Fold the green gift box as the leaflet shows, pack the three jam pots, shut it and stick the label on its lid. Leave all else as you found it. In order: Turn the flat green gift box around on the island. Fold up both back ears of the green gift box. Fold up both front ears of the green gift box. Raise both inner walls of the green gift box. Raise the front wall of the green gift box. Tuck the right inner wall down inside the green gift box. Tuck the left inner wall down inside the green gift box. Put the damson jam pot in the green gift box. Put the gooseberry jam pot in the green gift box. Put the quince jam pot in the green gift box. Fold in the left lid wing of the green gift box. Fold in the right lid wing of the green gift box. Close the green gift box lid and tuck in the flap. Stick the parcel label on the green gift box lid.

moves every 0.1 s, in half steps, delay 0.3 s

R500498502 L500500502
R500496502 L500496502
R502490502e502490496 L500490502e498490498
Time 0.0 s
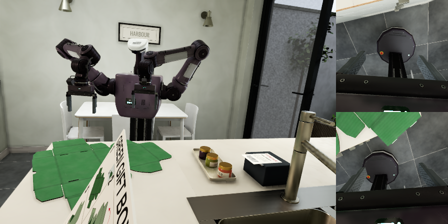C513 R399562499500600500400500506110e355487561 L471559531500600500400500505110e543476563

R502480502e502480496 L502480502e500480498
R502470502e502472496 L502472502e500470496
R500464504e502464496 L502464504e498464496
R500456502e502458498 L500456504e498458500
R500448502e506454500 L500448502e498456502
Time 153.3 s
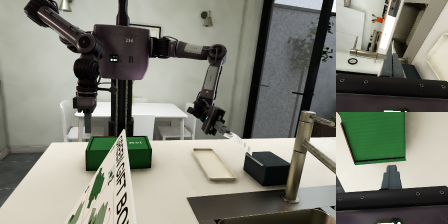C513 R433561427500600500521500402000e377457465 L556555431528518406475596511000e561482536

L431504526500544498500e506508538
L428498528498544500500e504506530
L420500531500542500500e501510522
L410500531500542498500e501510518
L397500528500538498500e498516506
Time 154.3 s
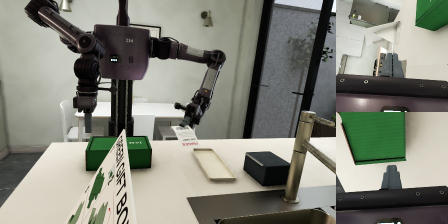C513 R433561427500600500521500402000e377457465 L513556445457517411491597522000e564488554

L389500512500508500500
L391500512500506500500e481528445
L389500512500506500500e474532439
L388498510500506500500e471536442
L393500512500506500500e465538442
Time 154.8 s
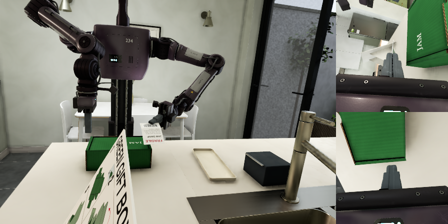C513 R433561427500600500521500402000e377457465 L486556448449516416493597523000e562494546

L397502512498506500500
L420516511500506500500
L458530506
L486528503
L496514504
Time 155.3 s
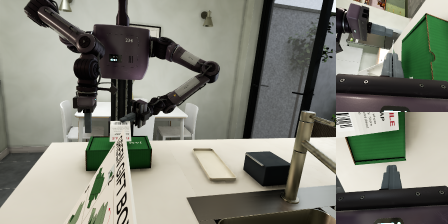C513 R433561426500600500521500402000e377457465 L454557451444516419494597523000e553504530

hold
hold
hold
hold
L501496490
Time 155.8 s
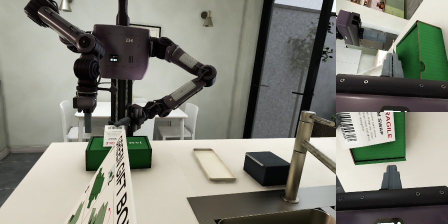C513 R433561427500600500521500402000e377457465 L451562451443516419494597524000e549509527

L503494482
L501502488
R504500504 L500512500
R543508510 L499520510
R581516515 L497524514
R597522518 L497528514e490514493
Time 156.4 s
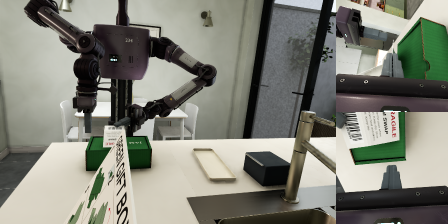C513 R433561427500600500521500402000e377457465 L451561449443516419494597524000e549509526

R591526517 L499524512e490512493
R559534513 L498516508
R524542507
R502540502
R494530502
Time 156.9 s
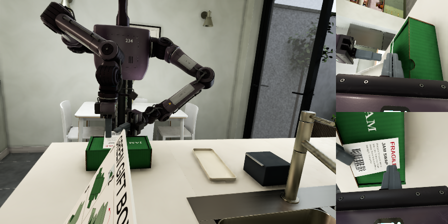C513 R452566430500600500521500402000e394463465 L451568451443516419494597524000e547512526

R496516502
L500498502500500500514
L500494502
L498490502
hold
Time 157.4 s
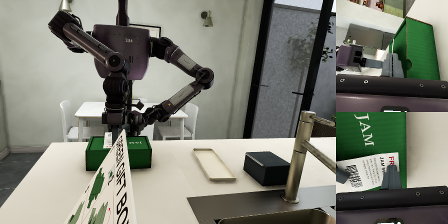C513 R456574430500600500521500402000e398469465 L451569451443516419494597524000e547513526

hold
hold
L502498504
L507496516
L514492529
